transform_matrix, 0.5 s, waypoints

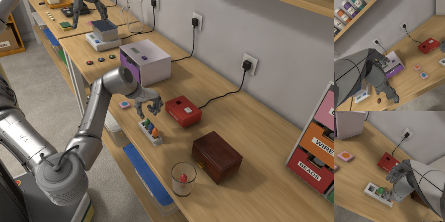R 553 -381 100, -1 0 -100, 100 -2 -1, 36, tips 14 25 134, 26 77 135, 7 77 136, -11 43 71. L 483 -67 370, 0 0 -100, -100 0 0, 104, tips 9 10 133, 25 -112 135, 7 -113 135, -11 -113 131. Camera 198 -1029 753, 43 62 -66, 83 -55 2
right matrix: 0.019 1.000 -0.006 0.553 1.000 -0.019 -0.005 -0.381 -0.005 -0.006 -1.000 0.100; gripper: 0.036; thumb: 0.014 0.025 0.134; index: 0.026 0.077 0.135; middle: 0.007 0.077 0.136; ring: -0.011 0.043 0.071
left matrix: -0.001 -1.000 -0.002 0.483 -1.000 0.001 0.002 -0.067 -0.002 0.002 -1.000 0.370; gripper: 0.104; thumb: 0.009 0.010 0.133; index: 0.025 -0.112 0.135; middle: 0.007 -0.113 0.135; ring: -0.011 -0.113 0.131

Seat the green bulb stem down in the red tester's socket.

right matrix: 0.020 1.000 -0.006 0.550 1.000 -0.020 -0.004 -0.379 -0.005 -0.006 -1.000 0.063; gripper: 0.027; thumb: 0.015 0.031 0.134; index: 0.026 0.072 0.135; middle: 0.007 0.071 0.136; ring: -0.011 0.044 0.070
left matrix: 0.000 -1.000 -0.002 0.483 -1.000 0.000 0.001 -0.067 -0.001 0.002 -1.000 0.370
